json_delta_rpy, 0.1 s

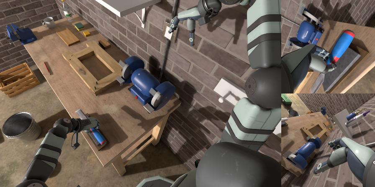R 445 -343 538, 0 0 -100, 100 0 0, 81, tips 13 -10 103, 18 89 104, 3 90 105, -11 90 102. L 567 61 87, 9 0 -100, 6 100 1, 24, tips 14 -19 104, 17 -56 105, 3 -55 105, -10 -54 102. Camera 181 88 856, 43 -39 -81, -65 -76 2

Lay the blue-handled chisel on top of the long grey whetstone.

{"left": {"position": {"x": 0.8, "y": 1.3, "z": -4.0}, "rotation": {"roll": -0.1, "pitch": -0.1, "yaw": -0.2}, "grip": 0.11}}
